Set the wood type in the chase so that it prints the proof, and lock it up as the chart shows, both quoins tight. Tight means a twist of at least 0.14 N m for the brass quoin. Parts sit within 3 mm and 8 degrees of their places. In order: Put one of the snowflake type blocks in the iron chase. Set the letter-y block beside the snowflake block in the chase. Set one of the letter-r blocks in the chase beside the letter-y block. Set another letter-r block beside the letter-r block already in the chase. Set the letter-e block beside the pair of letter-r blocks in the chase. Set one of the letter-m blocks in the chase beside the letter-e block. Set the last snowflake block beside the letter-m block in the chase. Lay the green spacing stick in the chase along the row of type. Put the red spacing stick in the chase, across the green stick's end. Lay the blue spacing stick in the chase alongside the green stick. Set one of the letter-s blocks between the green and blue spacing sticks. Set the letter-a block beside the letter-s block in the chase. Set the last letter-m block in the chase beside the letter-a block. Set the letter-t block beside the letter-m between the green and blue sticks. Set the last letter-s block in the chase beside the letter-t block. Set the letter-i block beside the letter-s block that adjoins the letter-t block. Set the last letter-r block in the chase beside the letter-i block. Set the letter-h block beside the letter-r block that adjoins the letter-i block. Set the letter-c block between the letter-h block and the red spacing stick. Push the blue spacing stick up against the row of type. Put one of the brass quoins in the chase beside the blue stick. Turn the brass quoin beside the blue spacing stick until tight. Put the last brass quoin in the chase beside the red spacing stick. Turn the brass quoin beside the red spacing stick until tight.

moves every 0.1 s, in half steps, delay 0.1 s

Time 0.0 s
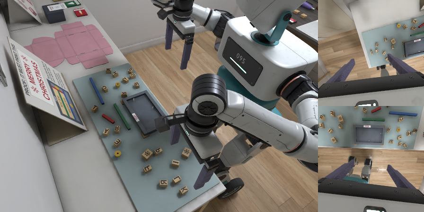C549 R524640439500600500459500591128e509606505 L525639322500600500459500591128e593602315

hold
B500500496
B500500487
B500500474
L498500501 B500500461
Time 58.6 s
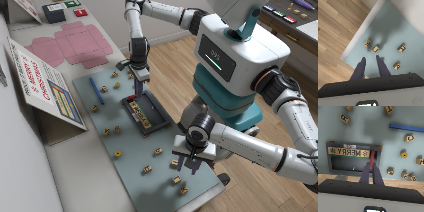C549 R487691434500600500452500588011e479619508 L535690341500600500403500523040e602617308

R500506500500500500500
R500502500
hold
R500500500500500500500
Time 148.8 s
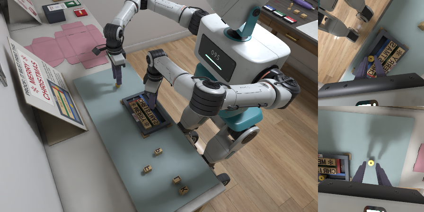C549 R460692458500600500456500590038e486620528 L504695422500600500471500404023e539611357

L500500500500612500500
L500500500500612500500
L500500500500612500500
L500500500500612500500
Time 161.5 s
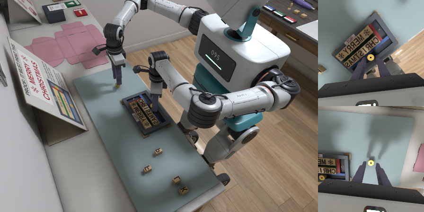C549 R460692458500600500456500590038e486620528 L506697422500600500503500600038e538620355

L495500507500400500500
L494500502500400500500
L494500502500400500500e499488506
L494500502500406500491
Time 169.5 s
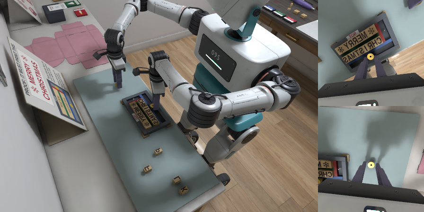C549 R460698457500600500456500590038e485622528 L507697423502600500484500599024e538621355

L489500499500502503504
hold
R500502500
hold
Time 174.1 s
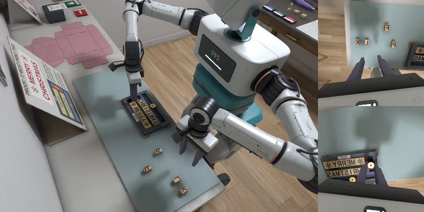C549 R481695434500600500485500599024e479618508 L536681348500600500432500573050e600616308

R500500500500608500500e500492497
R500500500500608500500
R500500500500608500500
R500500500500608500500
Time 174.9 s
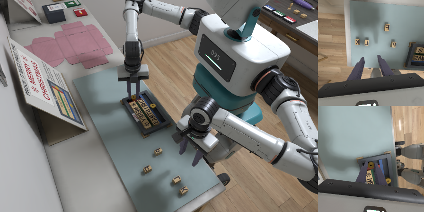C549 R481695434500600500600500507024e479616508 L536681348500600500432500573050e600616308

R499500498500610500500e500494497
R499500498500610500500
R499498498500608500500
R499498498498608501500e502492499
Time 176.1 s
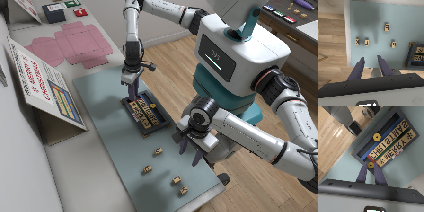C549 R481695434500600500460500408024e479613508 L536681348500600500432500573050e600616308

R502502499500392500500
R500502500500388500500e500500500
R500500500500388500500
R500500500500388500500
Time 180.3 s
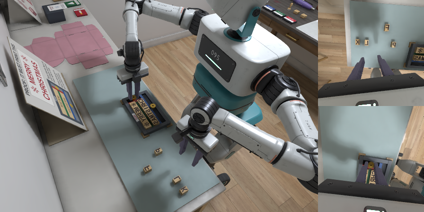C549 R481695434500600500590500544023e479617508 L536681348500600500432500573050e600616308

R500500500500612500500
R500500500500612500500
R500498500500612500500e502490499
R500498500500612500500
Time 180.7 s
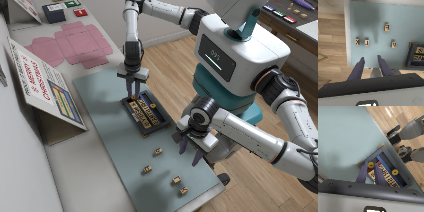C549 R481695434500600500596500471023e479617508 L536681348500600500432500573050e600616308

R500498500500612500500
R500498500500612500500
R500498500500612500500e502486499
R500498500500612500500
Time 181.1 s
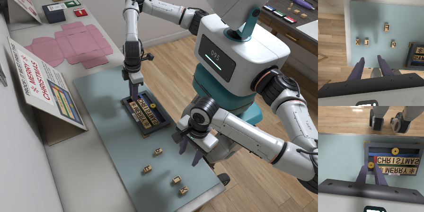C549 R481695434500600500531500405023e479615508 L536681348500600500432500573050e600616308

R500498500500604500514
R500498500500568500505
R500498500500522500500
R500498500500462500500
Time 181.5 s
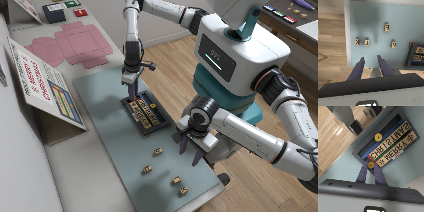C549 R481695434500600500461500408023e479614508 L536681348500600500432500573050e600616308

R500498500500412500500
R500502500501390502500
R500502500501388502500e499502496
R500500500500388500500
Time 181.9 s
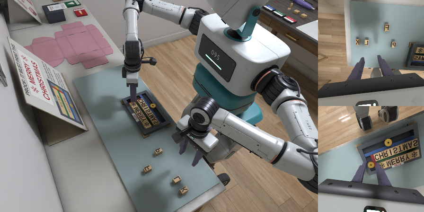C549 R481695434500600500502500400037e479615508 L536681348500600500432500573050e600616308

R500500500500388500500
R500500500500388500500
R500500500500388500500e500502500
R500500500500390500500
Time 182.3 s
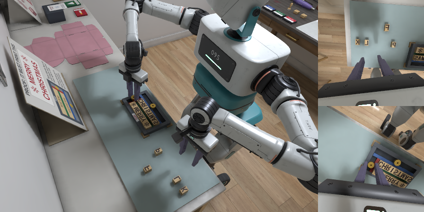C549 R481695434500600500583500445028e479616508 L536681348500600500432500573050e600616308

R500500500500388500500
R501500502502388499500
R500500500502388499500e500500503
R500500500500388500500
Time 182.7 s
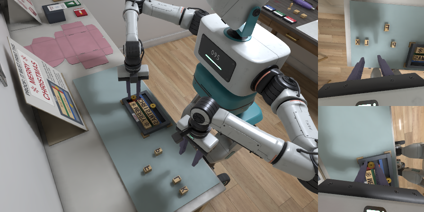C549 R481695434500600500596500526028e479617508 L536681348500600500432500573050e600616308

R500500500500388500500
R500500500500390500500
R500500500500390500500e500500500
R500500500500388500500
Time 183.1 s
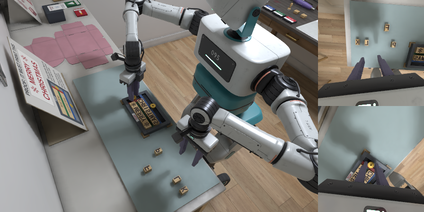C549 R481695434500600500553500585028e479618508 L536681348500600500432500573050e600616308

R500500500500388500500
R498500501500388500500
R498500501500388500500e500500500
R500500500500388500500
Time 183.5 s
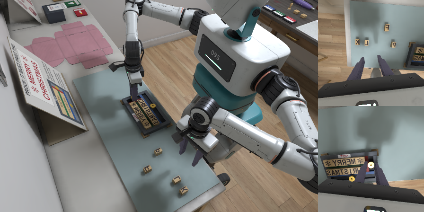C549 R481695434500600500461500592028e479619509 L536681348500600500432500573050e600616308

R502500499500396500492
R500502500501432502500
R500500500501478502500
R500498500500540500500
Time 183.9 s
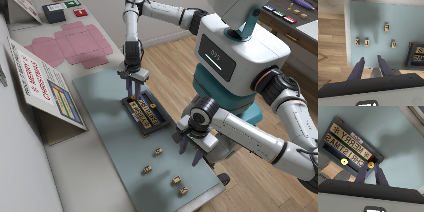C549 R481695434500600500410500544024e478620508 L536681348500600500432500573050e600616308

R500498500500590500500e500492497
R500498500500608500496
R500498500500610500500
R500498500500612500500e501494504
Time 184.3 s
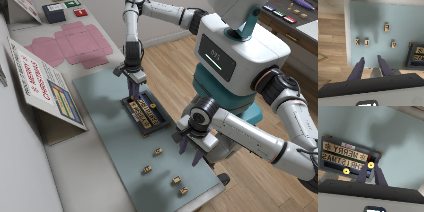C549 R481695434500600500436500577024e478619508 L536681348500600500432500573050e600616308

R500498500500612500500
R500498500500612500500
R500498500500612500500e501492502
R500498500500612500500
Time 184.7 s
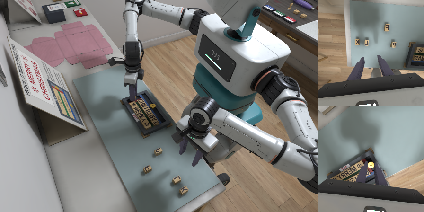C549 R481695434500600500516500599024e478618508 L536681348500600500432500573050e600616308

R500498500500612500500
R500498500500612500500
R500498500500612500500e501490502
R500498500500612500500
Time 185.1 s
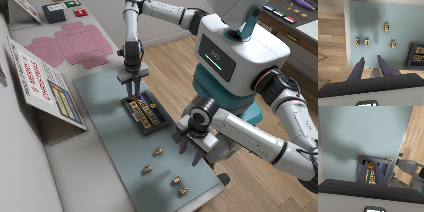C549 R481695434500600500590500544024e479618508 L536681348500600500432500573050e600616308

R500498500500612500500
R500498500500612500500
R500498500501612502500e500492497
R500498500501612502500
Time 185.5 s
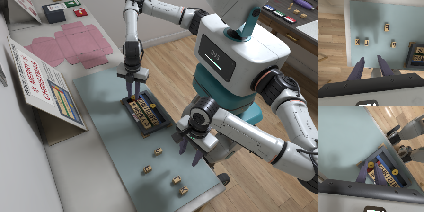C549 R481696434500600500592500461024e479616508 L536681348500600500432500573050e600616308

R500498500500612500500
R500498500500612500500e502490499
R500498500500612500500
R500498500500612500500
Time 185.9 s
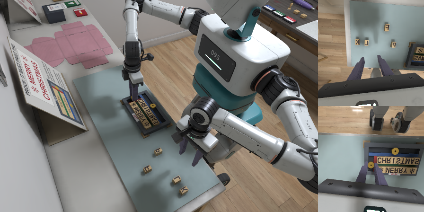C549 R481696434500600500531500405024e479615508 L536681348500600500432500573050e600616308

R500498500500604500515
R500498500500568500505
R500498500500528500500
R500498500500508500500
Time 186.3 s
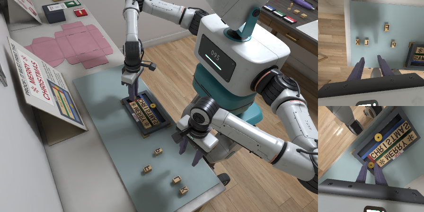C549 R481696434500600500461500408024e479614508 L536681348500600500432500573050e600616308

hold
hold
hold
hold
R500500500500460500500e500496497
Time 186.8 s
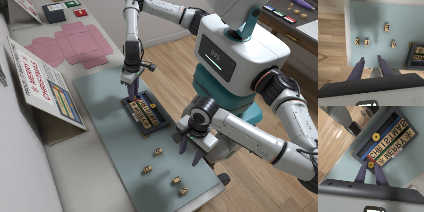C549 R481695434500600500458500409029e479614508 L536681348500600500432500573050e600616308

R500500500500422500500
R500500500500410500500
R500500500500408500500
R500500500500408500500
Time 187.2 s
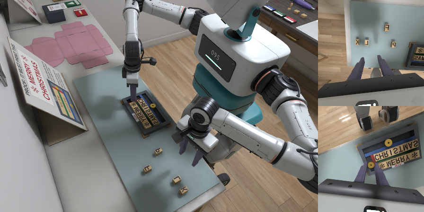C549 R481695434500600500512500401029e479614508 L536681348500600500432500573050e600616308

R500500500500408500500e500500500
R500500500500408500500
R500500500498410501500
R500500500500410500500
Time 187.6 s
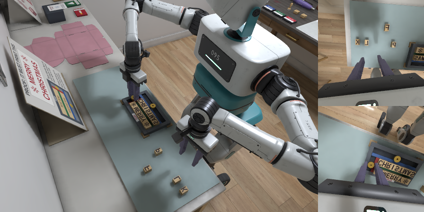C549 R481695434500600500573500432029e479615508 L536681348500600500432500573050e600616308

R500500500500408500500e500500500
R500500503500402500500
R499500508500398500500
R496504508500398500500
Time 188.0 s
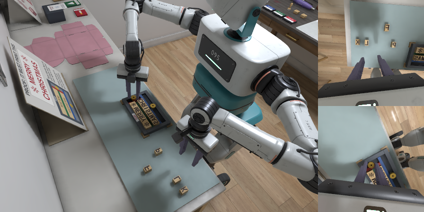C549 R481695434500600500600500498029e479616508 L536681348500600500432500573050e600616308

R494506505500398500500
R494506499500398500500e500502503
R496506498500400500500
R496504495500402500500
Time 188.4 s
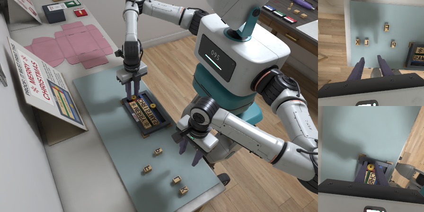C549 R480696435500600500579500561029e479618510 L536681348500600500432500573050e600616308

R496502495500410500491
R499500496500440500500
R502500499500482500500
R501500502500536500500e501490502
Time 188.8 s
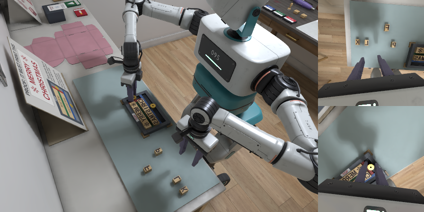C549 R479697434500600500528500596027e479619509 L536681348500600500432500573050e600616308

R502500503500578500500
R504500505500598500500
R504500505500602500500
R505500503500600500500
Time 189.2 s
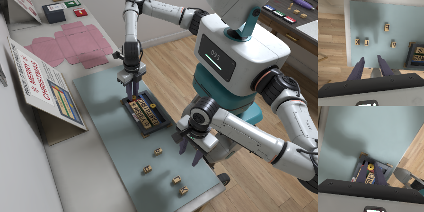C549 R480697435500600500576500565024e479618509 L536681348500600500432500573050e600616308

R504500502500600500500e501492502
R506500501500600500500
R506500501500594500514
R504500502500562500505
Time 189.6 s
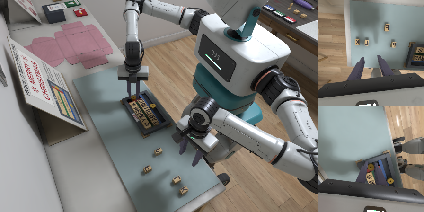C549 R481697435500600500600500496024e479617510 L536681348500600500432500573050e600616308

R502500506500520500500
R498500504500466500500
R494500499500420500500
R493500498502402499500e499500498
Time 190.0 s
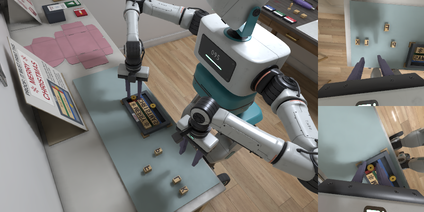C549 R481697436500600500600500497032e479618510 L536681348500600500432500573050e600616308

R495500497500400500500
R495500494500400500500
R496500495500400500500
R496500495500400500500e499498496
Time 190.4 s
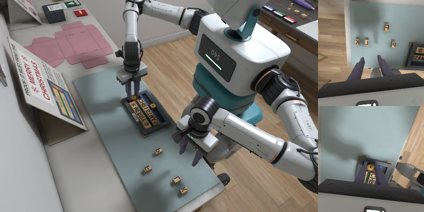C549 R480697435500600500574500567029e479618509 L536681348500600500432500573050e600616308

R498500497500406500491
R499500496500438500500
R499500498500480500500
R501500502500534500500
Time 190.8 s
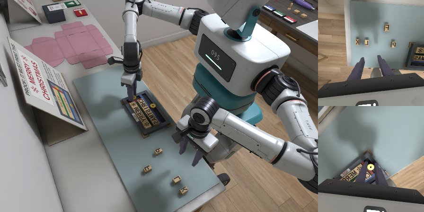C549 R480697434500600500527500596024e479619509 L536681348500600500432500573050e600616308

R501500504500580500500
R504500505500598500500e501496502
R504500505500600500500
R505500503500600500500
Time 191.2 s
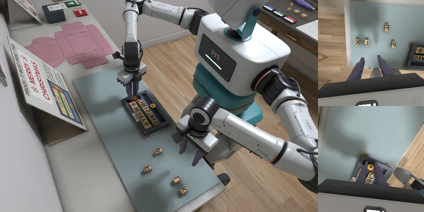C549 R480697435500600500569500573024e479618509 L536681348500600500432500573050e600616308

R504500502500600500500e501492502
R506500501500600500500
R506500501500594500514
R504500502500562500505
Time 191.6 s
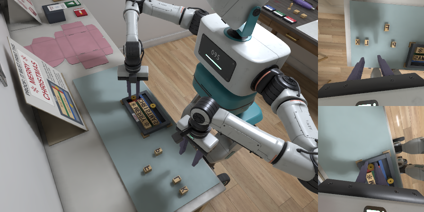C549 R481697435500600500600500496024e479617510 L536681348500600500432500573050e600616308

R502500506500520500500
R498500504500466500500
R494500499500422500500
R493500498500402500500e500496497
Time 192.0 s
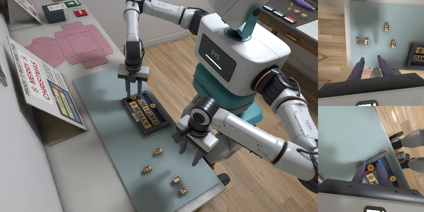C549 R481697436500600500599500489038e479618510 L536681348500600500432500573050e600616308

R495498497500400500500
R495498494500400500500
R496500495500398500500
R496502495500398500500
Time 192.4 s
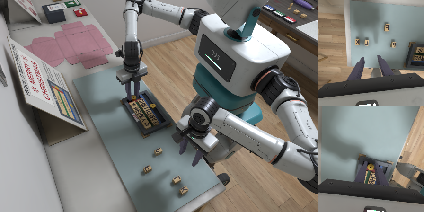C549 R480697435500600500574500567029e479618510 L536681348500600500432500573050e600616308

R496500495500406500491
R499500496500440500500
R502500499500482500500e500492497
R501500502501534502500
